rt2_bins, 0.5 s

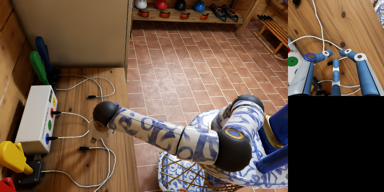R 609 97 926, 19 -23 -95, -61 73 -30, 21, tips 0 -19 147, 16 9 147, -16 9 147. Base. Camera 486 431 1608, -5 -63 -77, -99 -8 13

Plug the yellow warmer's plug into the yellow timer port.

0 128 129 131 128 128 144 216 128 128 128 128 128 128 128 128 128 128 128 128
